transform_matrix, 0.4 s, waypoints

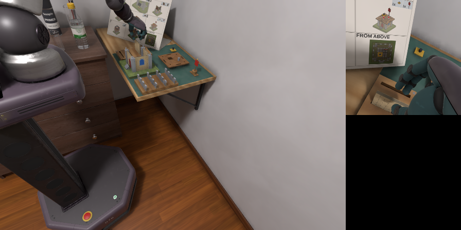R 553 281 894, 5 25 -97, 98 -18 0, 23, tips 15 28 124, 24 66 126, 7 65 125, -10 40 66, -22 39 60. Base. Camera 68 -573 1293, 48 49 -73, 77 -63 9
matrix: 0.171 0.984 0.046 0.553 0.951 -0.177 0.253 0.281 0.257 0.001 -0.966 0.894; gripper: 0.023; thumb: 0.015 0.028 0.124; index: 0.024 0.066 0.126; middle: 0.007 0.065 0.125; ring: -0.010 0.040 0.066; little: -0.022 0.039 0.060
base: 0.000 0.000 0.000

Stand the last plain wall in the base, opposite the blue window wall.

matrix: 0.171 0.984 0.046 0.553 0.951 -0.177 0.253 0.280 0.257 0.001 -0.966 0.880; gripper: 0.011; thumb: 0.015 0.033 0.124; index: 0.024 0.059 0.126; middle: 0.006 0.059 0.125
